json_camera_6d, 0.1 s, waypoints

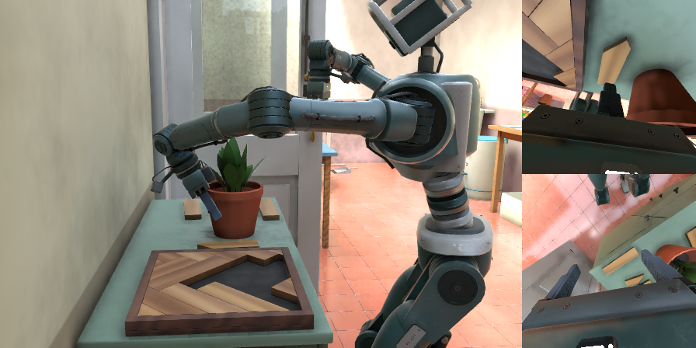R 170 -151 1494, 0 98 20, -33 19 -93, 110. L -109 96 1213, 48 84 26, -16 -20 97, 0. Base. Camera 433, 0 -98 -20
{"right": {"position": [0.170, -0.151, 1.494], "rotation": [0.945, 0.067, -0.320, -0.327, 0.188, -0.926], "gripper": 0.110}, "left": {"position": [-0.109, 0.096, 1.213], "rotation": [-0.861, 0.507, -0.041, -0.164, -0.200, 0.966], "gripper": 0.000}, "base": [0.000, 0.000, 0.000]}

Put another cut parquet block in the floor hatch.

{"right": {"position": [0.170, -0.151, 1.494], "rotation": [0.945, 0.067, -0.320, -0.327, 0.188, -0.926], "gripper": 0.110}, "left": {"position": [-0.113, 0.114, 1.217], "rotation": [-0.861, 0.507, -0.035, -0.158, -0.202, 0.967], "gripper": 0.040}, "base": [0.000, 0.000, 0.000]}
